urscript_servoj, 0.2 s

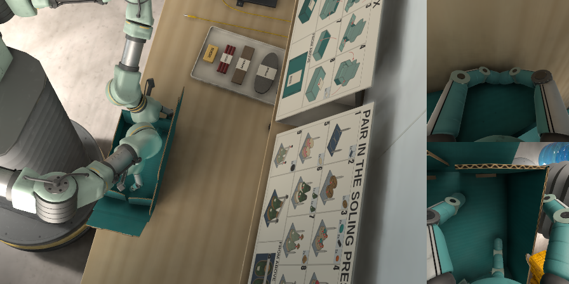R joints 90 1 -116 74 -99 100 61, 437 -12 35, -34 -21 -92, -87 43 22, 108, tips 0 -63 147, 54 31 147, -53 31 147. L joints 96 30 -132 116 -152 70 125, 499 177 7, 41 6 -91, 70 62 36, 4, tips 0 8 133, 4 0 133, -16 -8 128. Torso joints 337. Base. Camera 804 -391 1593, -8 34 -94, 94 33 4
servoj([1.5707, 0.0176, -2.0275, 1.2978, -1.7192, 1.7453, 1.0583]) # right
rq_move(61) # right
set_thumb([0.000, -0.063, 0.147]) # right
set_index([0.054, 0.031, 0.147]) # right
set_middle([-0.053, 0.031, 0.147]) # right
servoj([1.6795, 0.5182, -2.3033, 2.0316, -2.6510, 1.2298, 2.1790]) # left
rq_move(247) # left
set_thumb([0.000, 0.008, 0.133]) # left
set_index([0.004, 0.000, 0.133]) # left
set_middle([-0.016, -0.008, 0.128]) # left
set_torso([0.337])
set_base([0.000, 0.000, 0.0000])

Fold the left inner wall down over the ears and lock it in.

servoj([1.6403, 0.1827, -1.9137, 1.5854, -1.7465, 1.6252, 1.2289]) # right
rq_move(57) # right
set_index([0.055, 0.031, 0.147]) # right
set_middle([-0.054, 0.031, 0.147]) # right
servoj([1.6782, 0.5293, -2.3113, 2.0453, -2.6817, 1.2382, 2.1866]) # left
rq_move(242) # left
set_thumb([0.000, -0.007, 0.120]) # left
set_index([-0.020, 0.011, 0.111]) # left
set_middle([-0.004, -0.003, 0.121]) # left
set_base([0.000, 0.000, -0.0001])
